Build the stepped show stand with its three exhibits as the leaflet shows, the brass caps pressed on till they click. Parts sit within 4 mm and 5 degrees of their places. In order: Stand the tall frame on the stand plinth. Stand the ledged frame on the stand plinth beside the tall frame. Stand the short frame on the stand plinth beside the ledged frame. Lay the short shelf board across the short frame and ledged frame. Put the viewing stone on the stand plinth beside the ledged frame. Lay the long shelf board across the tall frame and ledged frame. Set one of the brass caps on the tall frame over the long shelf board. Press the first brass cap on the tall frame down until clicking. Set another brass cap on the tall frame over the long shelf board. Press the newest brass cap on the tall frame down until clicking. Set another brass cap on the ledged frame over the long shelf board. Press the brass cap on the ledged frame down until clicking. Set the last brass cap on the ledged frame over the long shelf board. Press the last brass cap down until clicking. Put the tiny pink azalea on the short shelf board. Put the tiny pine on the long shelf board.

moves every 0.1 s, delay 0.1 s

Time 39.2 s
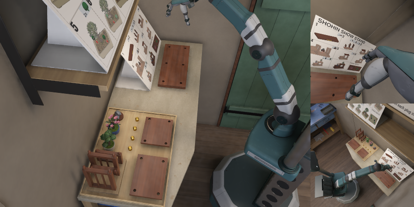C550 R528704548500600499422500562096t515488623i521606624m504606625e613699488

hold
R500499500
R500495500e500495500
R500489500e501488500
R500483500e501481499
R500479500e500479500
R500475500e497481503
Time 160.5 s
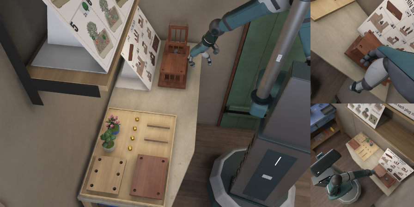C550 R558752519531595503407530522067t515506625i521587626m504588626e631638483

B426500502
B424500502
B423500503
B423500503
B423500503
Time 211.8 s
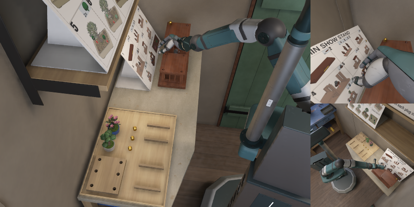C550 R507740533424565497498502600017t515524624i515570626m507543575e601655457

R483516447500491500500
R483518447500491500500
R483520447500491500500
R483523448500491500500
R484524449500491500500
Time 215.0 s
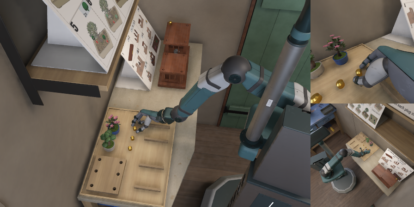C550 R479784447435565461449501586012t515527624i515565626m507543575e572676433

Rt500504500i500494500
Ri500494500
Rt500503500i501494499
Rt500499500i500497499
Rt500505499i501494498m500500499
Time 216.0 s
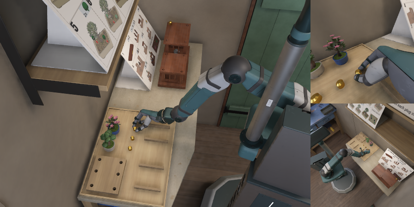C550 R479784447435565461449501586005t515531624i516558625m507543571e572676433

Rm500500497
hold
R501494501t502513496m500500497
R501483502500500500500
R505474511500502500500m500500497
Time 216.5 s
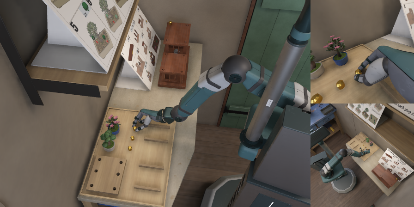C550 R479783447435565461449500586005t515531624i516558626m507544567e572676433

R513471524500505500500
R519471536500507500500m500501497
R522472541500508500500
R523472544500508500500
R523473545500509500500
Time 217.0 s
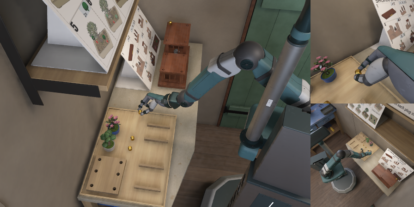C550 R486768463431565468458500591005t515531624i516558626m507545563e581664437

R523475546500509500500
R524477547500509500500
R524478548500509500500
R525480549500509499500
R525482549500509499500
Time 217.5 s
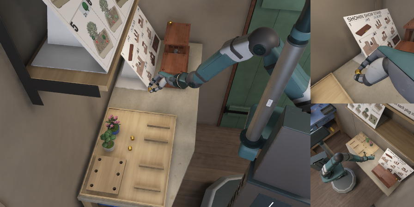C550 R498756487427565480474501596005t515531624i516558626m507545563e592655444

R525483549500509500500
R526484550500510500500
R526484550500510500500
R526484550500509500500
R526484550501509500500
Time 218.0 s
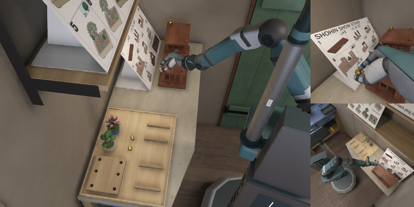C550 R510747513424565492490501600005t515531624i516558626m507545563e601651450

R526484550501509500500
R526484550500509500500
R526484550500509500500
R526484550500509500500
R526485550500508500500
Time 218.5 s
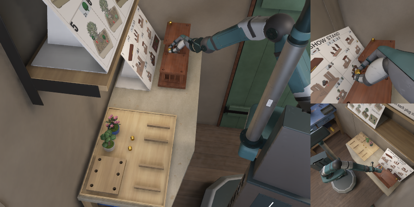C550 R522739539424565504506501600005t515531624i516558626m507545563e607651457

R527487551501508500500
R527490551501508500500
R527491551500508500500t503512496
R527494551500508500500
R528496551500508500500
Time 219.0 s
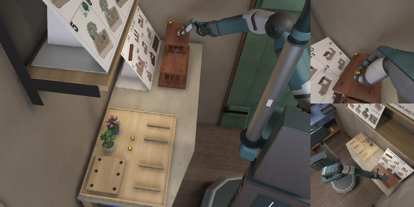C550 R535733565426565515520501598005t516531624i516558626m507545563e612654465

R527499550500507500500
R526500548501507500500
R521503539501505500500
R514508525500503500500
R508509513500502500500
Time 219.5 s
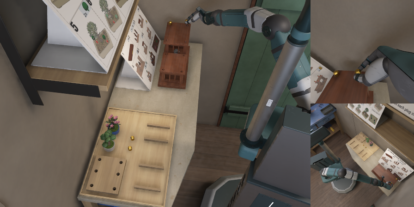C550 R546734589428565523531501595005t517531624i516558626m507545563e614666477

R505506505
hold
hold
Rt500512497
R500501500501500500500
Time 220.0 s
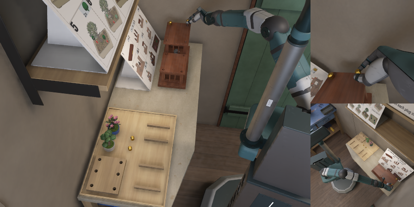C550 R547736591428565524532501595005t517531624i516558626m507545563e614667478

R500502499502499499500
R500503499503498498500
R500502498503498498500
R500503498503498498500
R500502499
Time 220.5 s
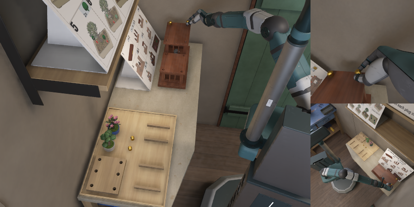C550 R547737590429566524530496595005t516531624i516558626m507545563e614667479

R500503500
R500504500
R500505500
R501505500
R501503500
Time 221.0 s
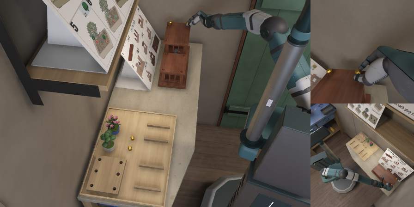C550 R547739590429566525529495596005t516531624i516558626m507545563e614668479

hold
hold
R500500500t500506499i500494498
Rt500499500i500499500
Rt500498500i500502500
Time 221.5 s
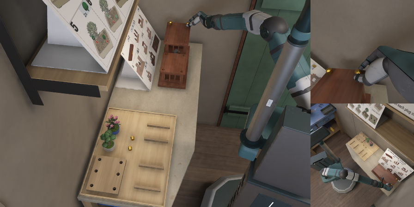C550 R548739590429566525529495596006t516530624i516558626m507545563e614668479

Rt500496500i500504500
Rt500495500i500509500m500500502
Rt499496500i499508499m500497504
Rt499500500i499504500m500499507
Rt499502500m500500506
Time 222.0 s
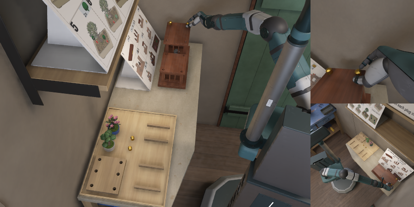C550 R547740590429566525529495596015t516525624i516567625m507543566e614668479

R500497500m500501505
R500491500m499500505
R500487499m499500502
R499486498m500500502
R499490498
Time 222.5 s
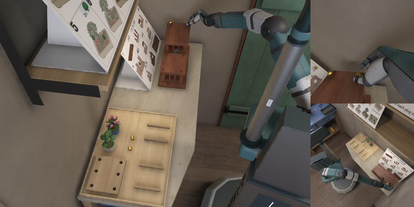C550 R547736590429566525529495596013t515527624i515567626m506543573e614667478

hold
R500499500
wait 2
Rt500505500i501493499
hold
Ri500494500
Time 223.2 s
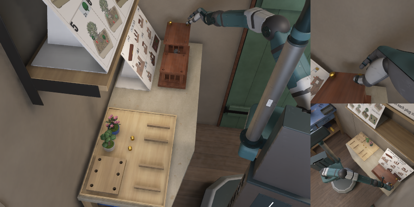C550 R547734590429566525529495596012t515528624i515566626m507543574e615666478

Rt500504500i500496500
Rt500504500i500496500
Rt500504500i501495500
Rt500504500i501495500
Rt499504500i500495500
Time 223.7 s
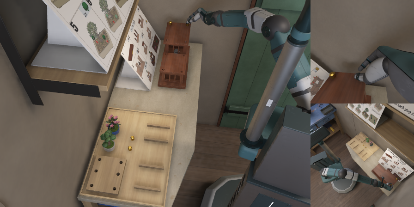C550 R547734590429566525529495596001t516535624i516557626m507543574e615666478

Rt499504500i500495500
Rt499505500
Rt500505500
R500500500t501503499i501496499
Rt501507497i501491497m500500499
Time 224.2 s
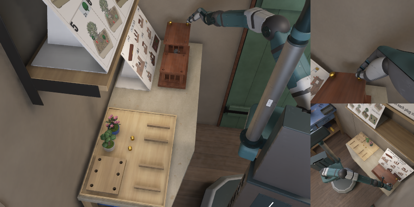C550 R547734590429566525529495596000t515540625i516553626m507543574e615666478

R500501500t501504498i501494498m500500497
hold
Rm500500497
R500501500m500500497
R500502500
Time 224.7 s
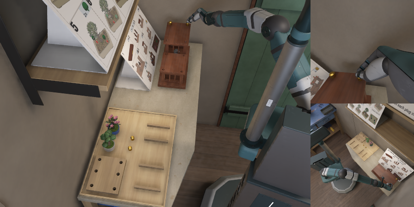C550 R547734590429566525529495596000t515540624i517551625m507543570e614666478

R500503500i501496499
R501503500t500504499
R501504499
R500505499
R500507500
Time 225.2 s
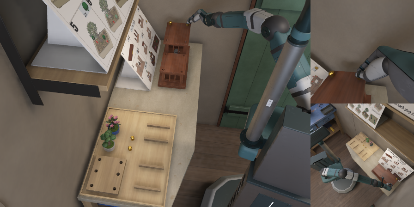C550 R547736590429566525529495596000t516540624i517551626m507543569e614667478

R500508501t500506498i501494498
R500510501t500508497i501492497
R500511500t499509497i501491496m500501499
R500512500t499510497i501489496m500501498
Rt499511496i501488495m500500498
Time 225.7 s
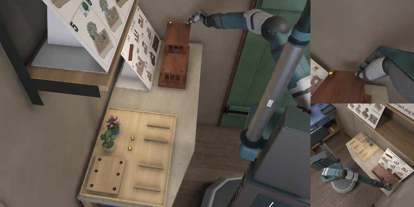C550 R547736590429565526529494596000t517540624i517552626m507544568e614667478

Rt500512496i502486495m500500497
Rt500513495i502485494
hold
R499504499t500511496i502488495
R498489496498499499500t499501499i500500499m500500503
